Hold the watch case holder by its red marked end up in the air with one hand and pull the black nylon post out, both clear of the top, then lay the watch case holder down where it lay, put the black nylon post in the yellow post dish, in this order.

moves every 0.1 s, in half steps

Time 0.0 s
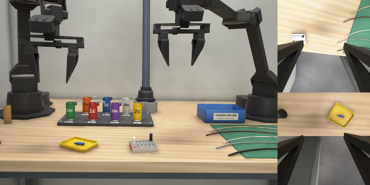C509 R440522415499600501600501503066 L524511435501600501600499503066

R500484498495500497500 L502478502497500505460
R506488497495502497500 L500474502493502505460
R513492496497506496500 L500466502487504508461
R526498496499514496500 L496464503480508511500
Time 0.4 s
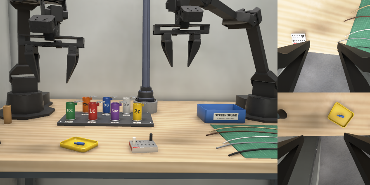C509 R441522415500600501600500501066 L523512435501600499600499502041

R538504496501522494500 L492460503472512515500
R550510494503530493500 L487458504464516518500
R558516494503538491500 L482466503459520519500
R564520493505544491500 L476474502455522520500
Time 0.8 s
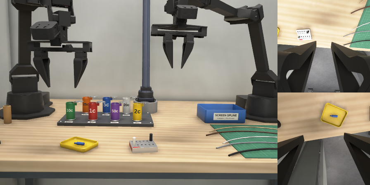C509 R447525415502600504599499484066 L521512434496599484600503494024

R566522493505546491500 L474476500453522522500
R568524493505546491500 L473476498451522522500
R570524494505546491500 L473476498451524522500
R572524494505548491500 L474474500451524520500
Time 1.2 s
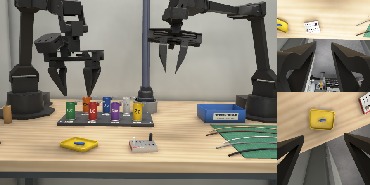C509 R456530414506600508591497459066 L516516434486592464598507481024

R570522494507548491500 L476472500455522520500
R570522493507548491500 L478470502461518519500
R569522491507548491500 L484468503468516515500
R571522490505548491500 L490464504476512514500
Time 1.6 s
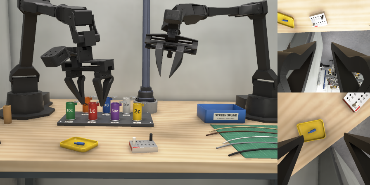C509 R466536414511599510576498435066 L513518433478584450595508470024

R572522492505546491500
R572520492505546491500
R570518493504546489500 L501456504491502510500
R570518493504548489500
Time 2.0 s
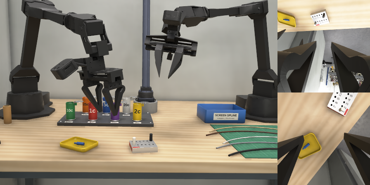C509 R475541413517598511557499418066 L512518433476582448594508468024

R570518493504548489500
R572518494505548491500
R572518494505548491500 L502456502
R572516494505544491500
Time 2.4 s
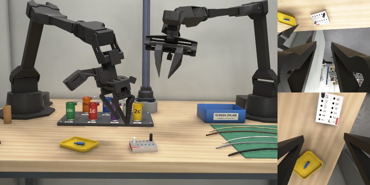C509 R484546413522597510533502406066 L512518433476581447594507468024

R566512495505540491500
R556508495503532491500
R544502495501524492500
R532494495499516492500
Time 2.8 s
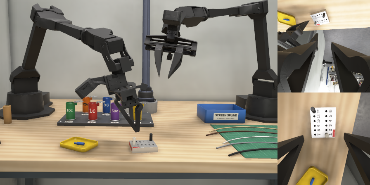C509 R491550413526596509516505401066 L512518433476581447594507468024

hold
hold
hold
R510484496
R506494497497500496500
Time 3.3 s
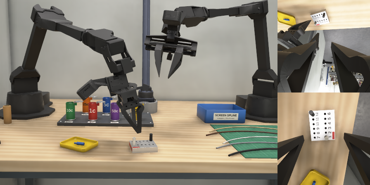C509 R492550413527596508514505401066 L512518433476581447594507468024

R502504498500500498500
R496520501500502500500
R492534501502502502500
R492542501
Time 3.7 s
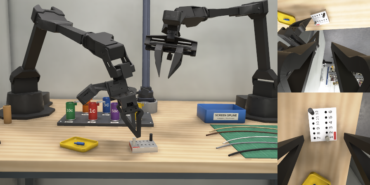C509 R492554413526596509513506401066 L512518434476581447594507468024

R494542499
R497536496
R499530494
R499520494500502498500
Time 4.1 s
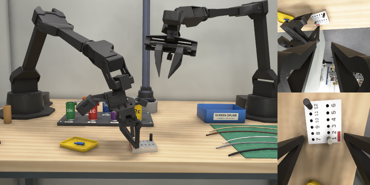C509 R491561413525596509513506401066 L512518434476581447594507468024

R499512494
hold
R501498494
hold
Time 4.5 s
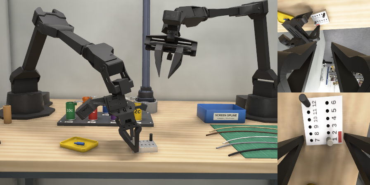C509 R491562413525596510512507401066 L512518434476581447594507468024

hold
R501490494498500498460
R501490494498500498460
R501490494498500498460
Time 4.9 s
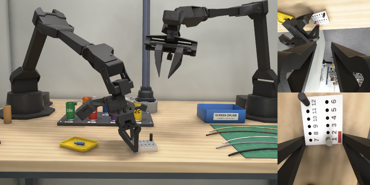C509 R491563413525596510512507401055 L512518434476581447594507468024

R501490494498500498460
R501488494498500498490
R503484493497500496490
R503478491495500497490
R504460489493500495500
R506440487492500491500 L500456502
R506418489 L499458504491502510500
R505394495494500491500 L495460505486506512500
R507362507500500488500 L488466502478510514500
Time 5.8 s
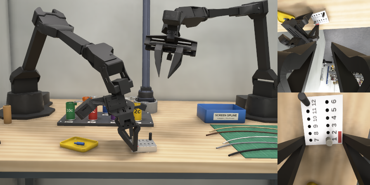C509 R490562414525596511513508401055 L512518434475581446594507467024

R507334519508500487500 L482470501470516515500
R507322531516498485500 L478474500464518516500
R506324537522498486500 L476478500462520516500
R506344534518498487500 L478482502468518513500
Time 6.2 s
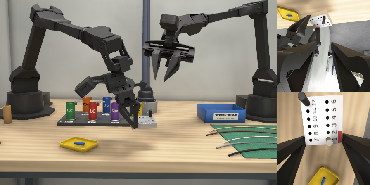C509 R491546419526594522513519403055 L509521433468571437591506460024

R506370525512498488500 L484486503475516510500
R504398513504500489500 L490482504
R505418505
hold
